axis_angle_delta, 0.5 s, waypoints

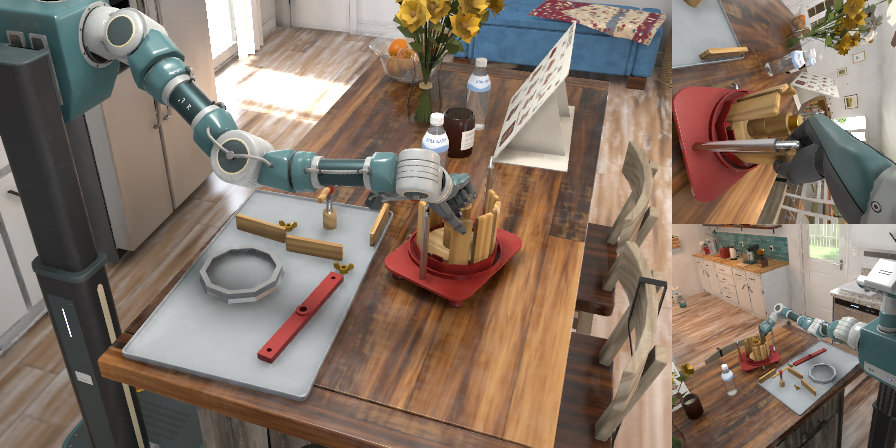R 89 -829 160, 17 -48 -86, 97 25 5, 1, tips 15 36 125, 16 60 125, 6 45 63, -10 43 56, -22 42 51. Base. Camera -1012 -1026 904, 77 32 -56, 37 -93 -2

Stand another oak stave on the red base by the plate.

position: 0.1 2.5 7.5; rotation: 0.95 0.26 -0.18 2.8; gripper: 1.2; thumb: 0.0 -0.9 0.0; index: -0.1 0.5 0.0; middle: 0.0 0.0 0.6; ring: 0.0 -0.2 0.8; little: 0.1 -0.2 0.6
base: 0.0 0.0 0.0
